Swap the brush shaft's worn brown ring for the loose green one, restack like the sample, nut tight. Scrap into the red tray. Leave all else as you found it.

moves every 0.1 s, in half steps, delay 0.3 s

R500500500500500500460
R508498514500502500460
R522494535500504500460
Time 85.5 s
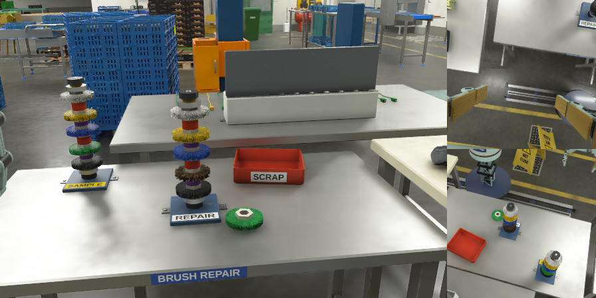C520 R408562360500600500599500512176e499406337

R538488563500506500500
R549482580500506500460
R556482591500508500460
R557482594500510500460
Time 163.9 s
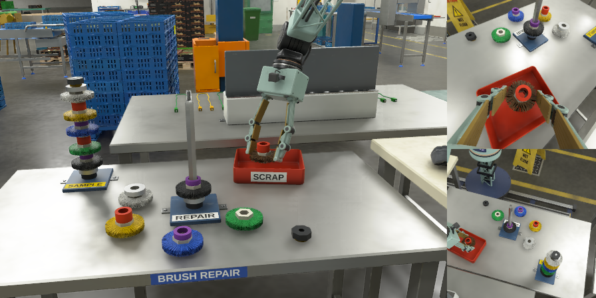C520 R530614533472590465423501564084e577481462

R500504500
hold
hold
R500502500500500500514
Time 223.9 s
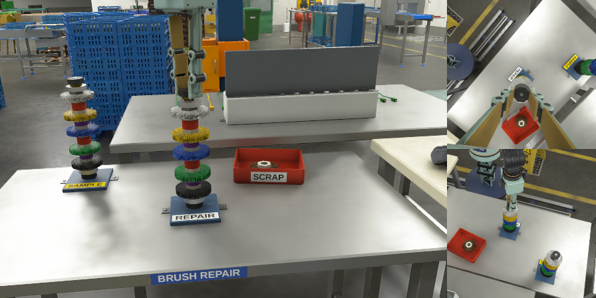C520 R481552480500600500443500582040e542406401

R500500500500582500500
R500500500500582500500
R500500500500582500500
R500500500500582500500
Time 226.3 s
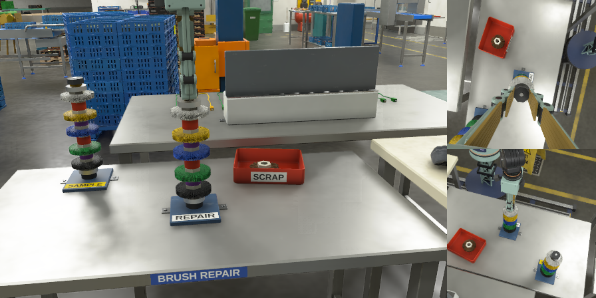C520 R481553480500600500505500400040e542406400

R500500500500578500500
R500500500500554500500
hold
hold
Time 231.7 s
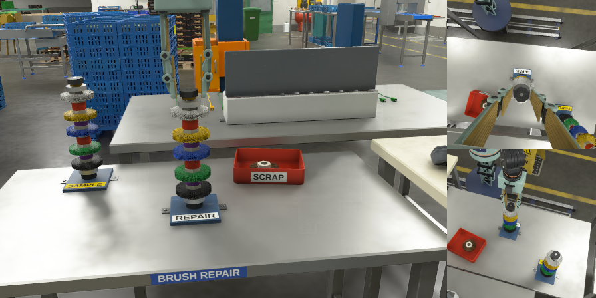C520 R481553480500600500400500493054e542406401

R500500500500500500460
R500500500500500500460
R500500500500500500460
R500500500500500500460
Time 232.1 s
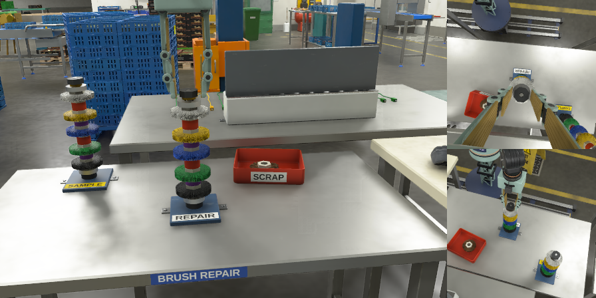C520 R481553480500600500400500494054e542406401

R500500500500500500460
hold
hold
R500500500500522500500
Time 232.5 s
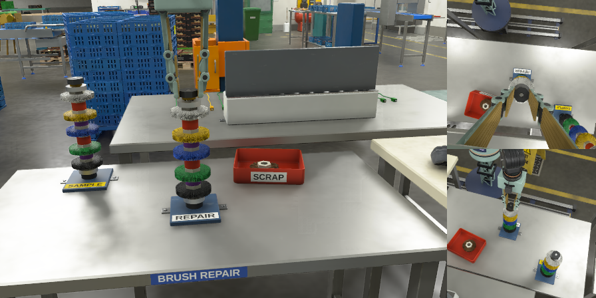C520 R481553480500600500400500494040e542406401

R500500500500554500500
R500500500500576500500
R500500500500582500500
R500500500500580500500
R500500500500580500500
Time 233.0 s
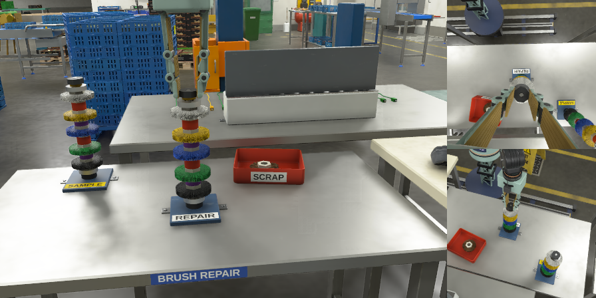C520 R481553480500600500401500513040e542406401

R500500500500582500500
R500500500500582500500
R500500500500582500500
R500500500500582500500
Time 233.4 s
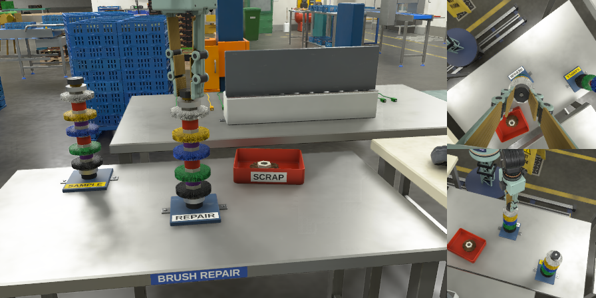C520 R481553480500600500426500568040e542406401

R500500500500582500500
R500500500500580500500
R500500500500580500500
R500500500500582500500
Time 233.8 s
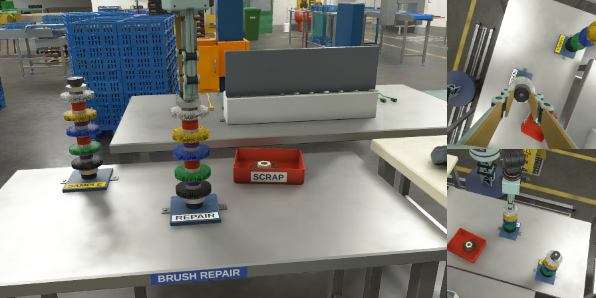C520 R481553480500600500480500598040e542406401

R500500500500582500500
R500500500500582500500
R500500500500582500500
R499500502500580500500
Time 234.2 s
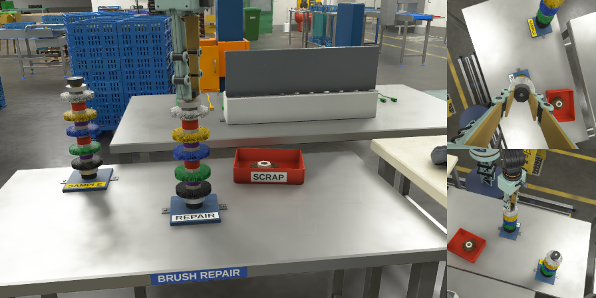C520 R481553480500600500540500592040e542406401

R499500502500580500500
R499500502500582500500
R500500500500582500500
R500500500500582500500
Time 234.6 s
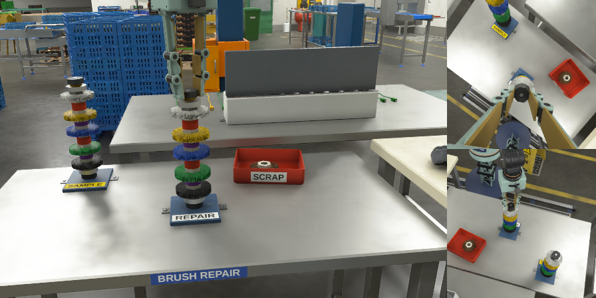C520 R481553480500600500585500552040e542406401

R500500500500582500500
R500500500500580500500
R500500500500580500500
R500500500500582500500
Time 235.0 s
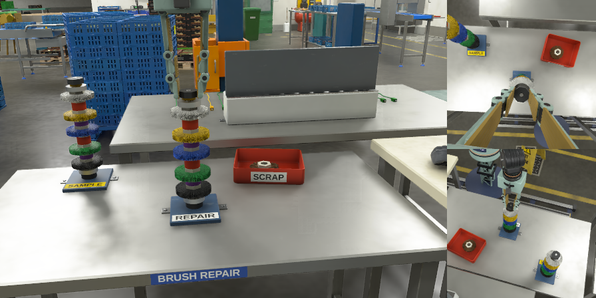C520 R481553480500600500600500493040e542406401

R500500500500582500500
R502500501500582500500
R502500501500582500500
R500500500500582500500
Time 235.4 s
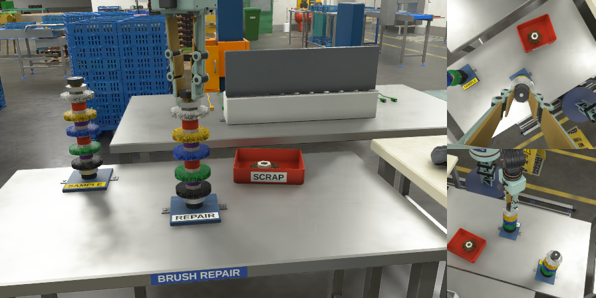C520 R481553480500600500578500437040e542406401

R500500500500582500500
R500500500500580500500
R502500501500580500500
R502500501500582500500
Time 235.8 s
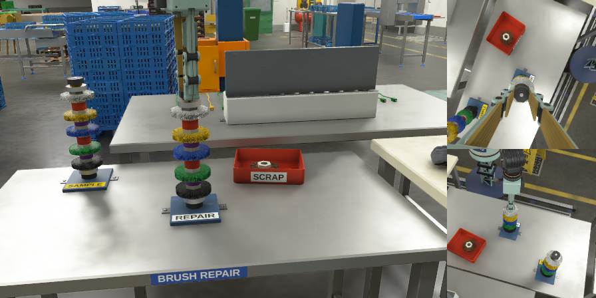C520 R481553480500600500526500404040e542406401

R500500500500582500500
R500500500500578500500
R500500500500550500500
R500500500500518500500
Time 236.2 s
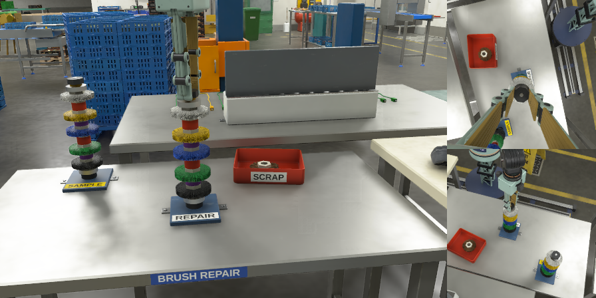C520 R481553480500600500466500406040e542406401

hold
hold
R500500500500500500514
hold
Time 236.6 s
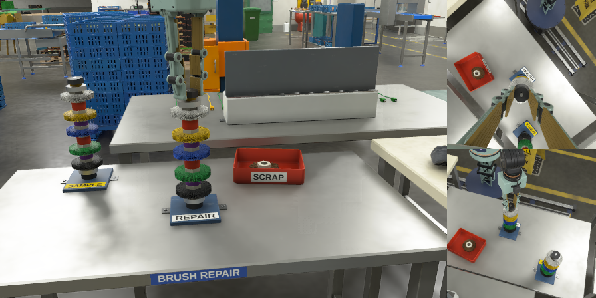C520 R481553480500600500434500425040e542406401

hold
hold
R500500500500484500500
R500500500500452500500
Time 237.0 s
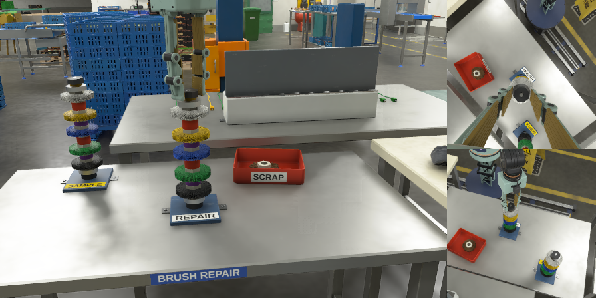C520 R481553480500600500434500425054e542406401

R500500500500428500500
R500500500500420500500
R500500500500418500500
R500500500500418500500
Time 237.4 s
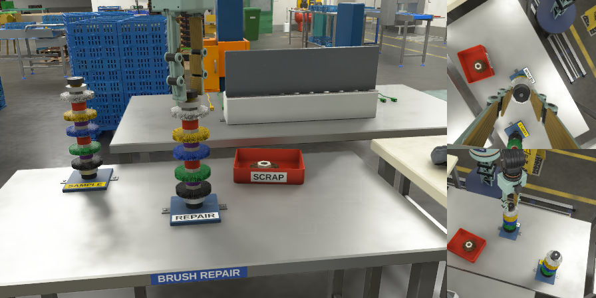C520 R481553480500600500453500412054e542406401

R500500500500418500500
R500500500500418500500
R500500500500420500500
R500500500500420500500
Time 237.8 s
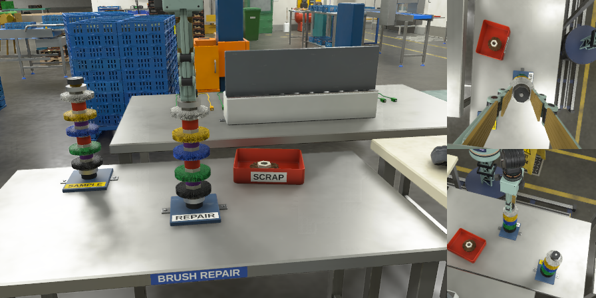C520 R481553480500600500513500401054e542406401

R500500500500418500500
R500500500500418500500
R500500500500420500500
R500500500500420500500
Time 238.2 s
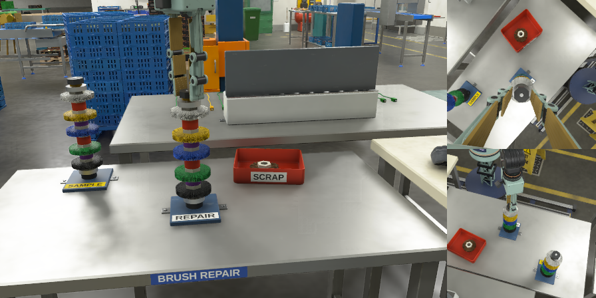C520 R481553480500600500568500426054e542406401

R500500500500418500500
R500500500500418500500
R500500500500420500500
R500500500500420500500
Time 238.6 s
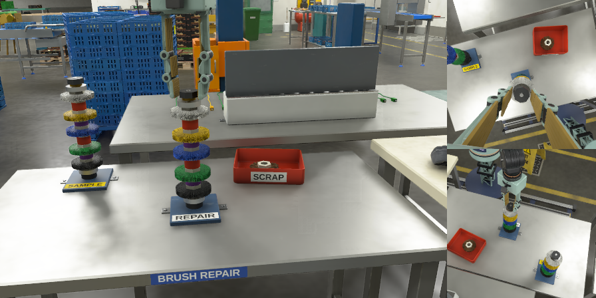C520 R481553480500600500598500479054e542406401

R500500500500418500500
R500500500500418500500
R500500500500420500500
R500500500501420498500
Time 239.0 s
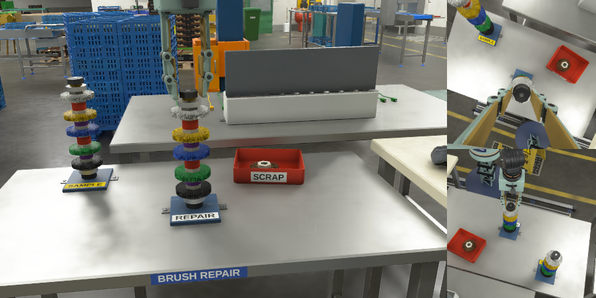C520 R481553480500600500592500539054e542406401

R500500500501418498500
R500500500500418500500
R502500501500420500500
R500500500500420500500
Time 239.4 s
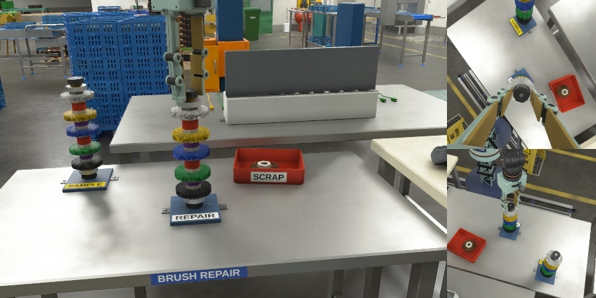C520 R481553480500600500552500585054e542406401

R498500499500418500500
R500500500500418500500
R500500500500418500500
R500500500500420500500
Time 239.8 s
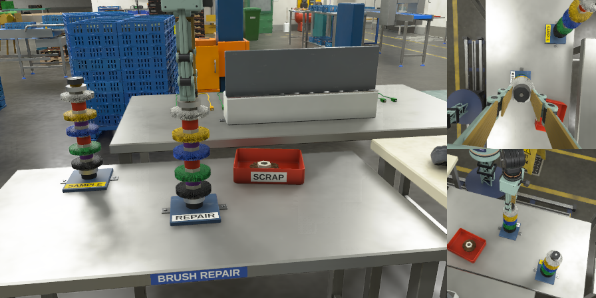C520 R481553480500600500494500600054e542406401

R500500500500420500500
R500500500500418500500
R500500500500418500500
R500500500500420500500
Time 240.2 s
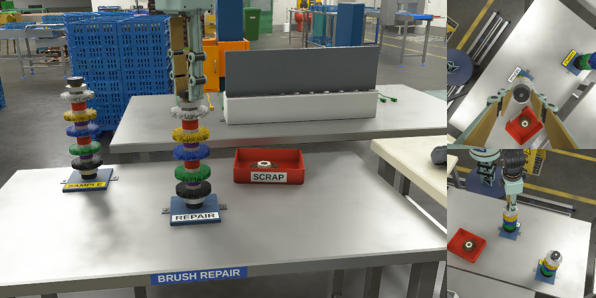C520 R481553480500600500437500578054e542406401

R500500500500420500500
R500500500500420500500
R500500500500444500500
R500500500500476500500
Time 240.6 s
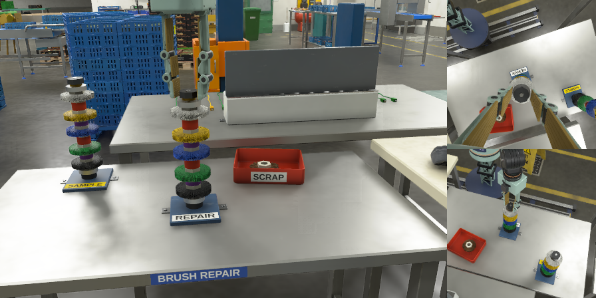C520 R481553480500600500404500527054e542406401

hold
hold
R500500500500502500460
R500500500500500500460
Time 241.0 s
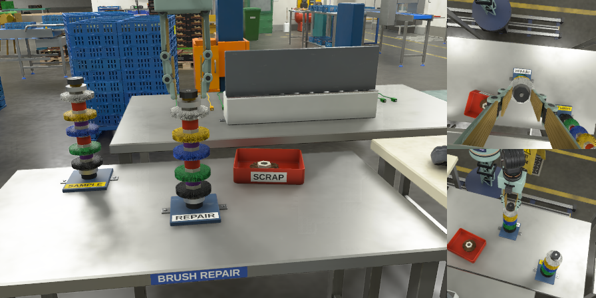C520 R481553480500600500400500493054e542406401

R500500500500500500460
R500500500500500500460
R500500500500500500490
R500500500500500500490
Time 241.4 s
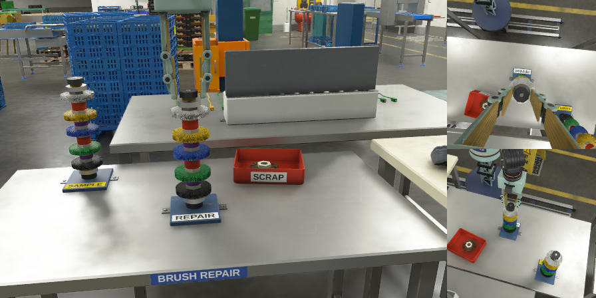C520 R481553480500600500400500494046e542406401

R500500500500510500490
R500500500500542500500
R500500500500570500500
R500500500500580500500
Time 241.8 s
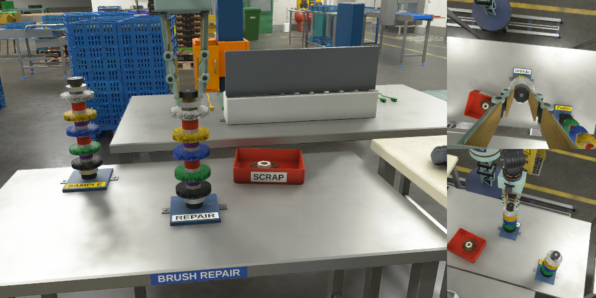C520 R481553480500600500400500495040e542406401

R500500500500580500500
R500500500500582500500
R500500500500582500500
R500500500500582500500
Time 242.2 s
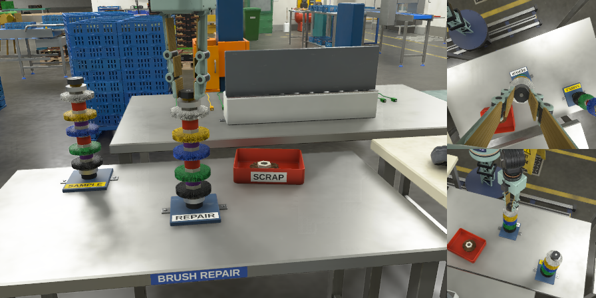C520 R481553480500600500410500544040e542406401

R500500500500582500500
R500500500500580500500
R500500500500580500500
R500500500500582500500
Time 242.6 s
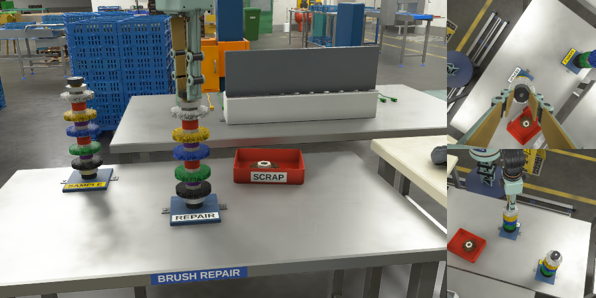C520 R481553480500600500452500588040e542406401

R500500500500582500500
R500500500500582500500
R500500500500582500500
R500500500500582500500
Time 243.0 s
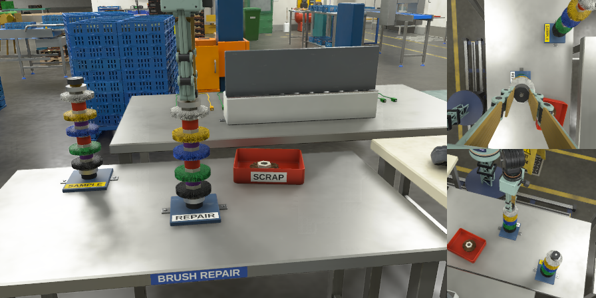C520 R481553480500600500511500599040e542406401

R500500500500582500500
R500500500500580500500
R500500500500580500500
R500500500500582500500
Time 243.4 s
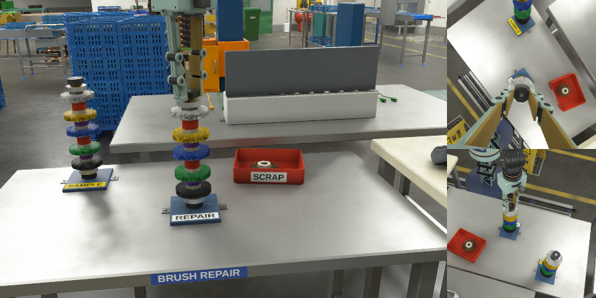C520 R481553480500600500567500574040e542406401

R500500500500582500500
R500500500500582500500
R500500500500582500500
R500500500500580500500
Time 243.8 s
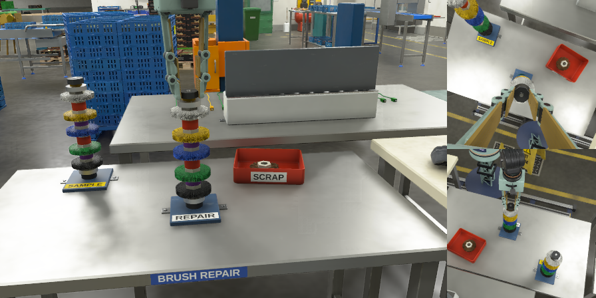C520 R481553480500600500598500522040e542406401

R500500500500580500500
R500500500500582500500
R500500500500582500500
R500500500500582500500
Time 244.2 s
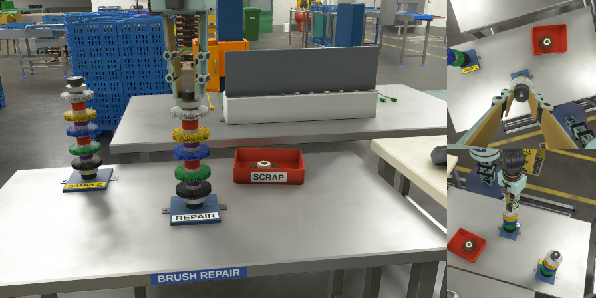C520 R481553480500600500593500462040e542406401

R500500500500582500500
R500500500500580500500
R500500500500580500500
R500500500500582500500
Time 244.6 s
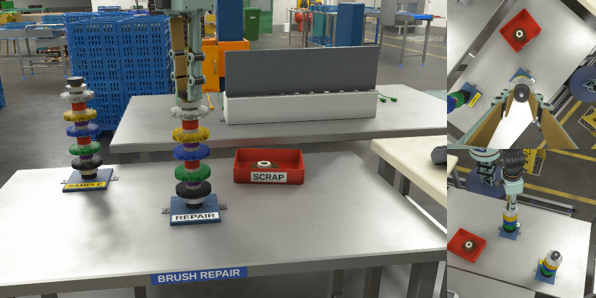C520 R481553480500600500553500415040e542406401

R500500500500582500500
R500500500500582500500
R500500500500582500500
R500500500500582500500
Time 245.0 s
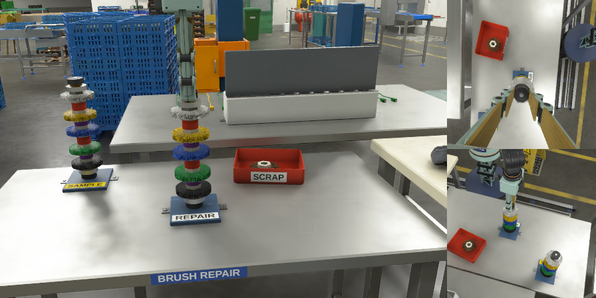C520 R481553480500600500495500400040e542406401

R500500500500562500500
R500500500500530500500
hold
hold
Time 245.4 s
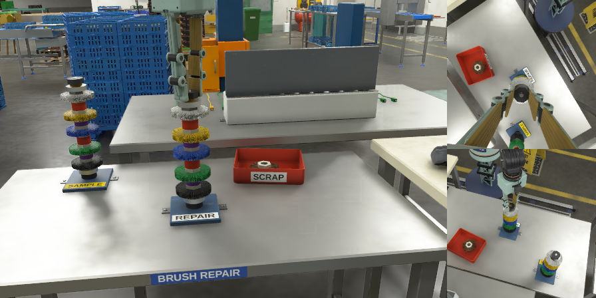C520 R481553480500600500439500421040e542406401

R500500500500500500514
hold
hold
hold
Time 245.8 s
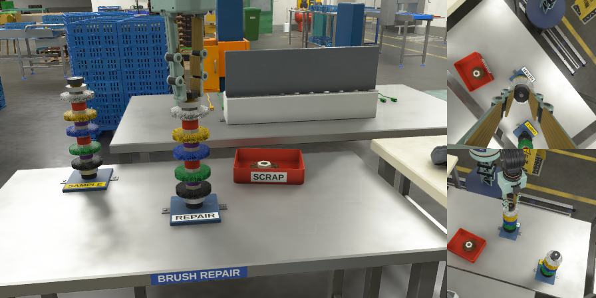C520 R481553480500600500433500425040e542406401

R500500500500494500500
R500500500500464500500
R500500500500434500500
R500500500500420500500
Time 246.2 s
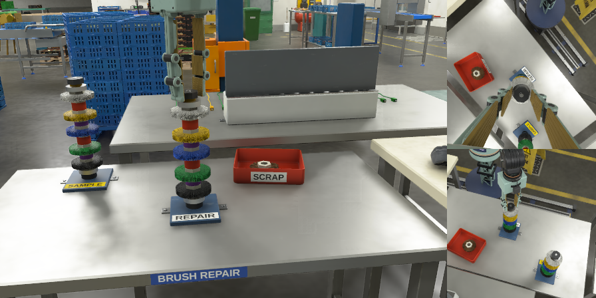C520 R481553480500600500434500425054e542406401

R500500500500418500500
R500500500500420500500
R500500500500420500500
R500500500500418500500
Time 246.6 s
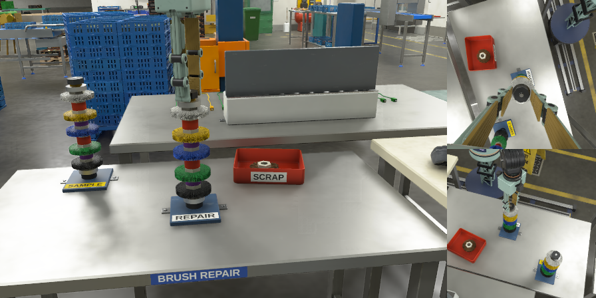C520 R481553480500600500476500403054e542406401

R500500500500418500500
R500500500500420500500
R500500500500420500500
R500500500500418500500
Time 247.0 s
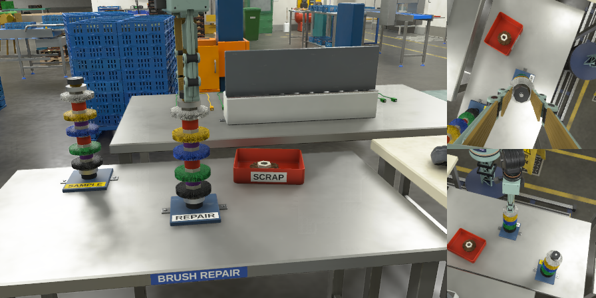C520 R481554480500600500537500407054e542406401

R500500500500418500500
R500500500500420500500
R500500500500420500500
R500500500500418500500
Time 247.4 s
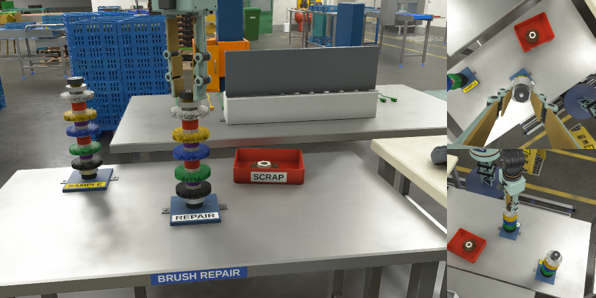C520 R481554480500600500584500445054e542406401

R500500500500418500500
R500500500500418500500
R500500500501418498500
R500500500501420498500
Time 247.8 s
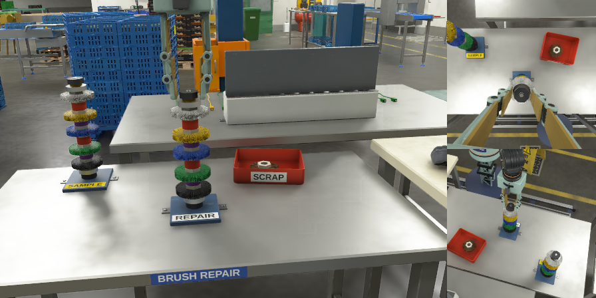C520 R481553480500600500600500503054e542406401

R500500500500420500500
R502500501500418500500
R500500500500418500500
R498500499500420500500
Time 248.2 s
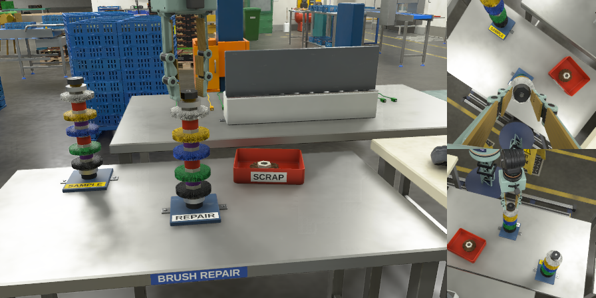C520 R481553480500600500580500560054e542406401

R500500500500420500500
R500500500500418500500
R500500500500418500500
R500500500500420500500
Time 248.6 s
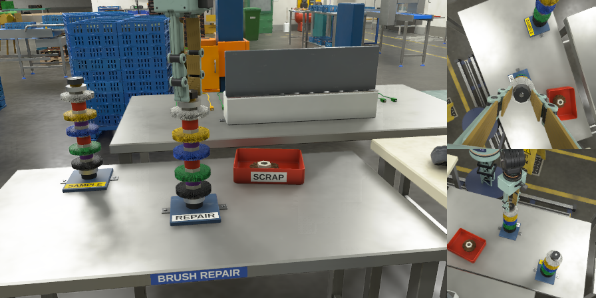C520 R481554480500600500530500595054e542406401

R500500500500420500500
R500500500500418500500
R500500500500418500500
R500500500500420500500
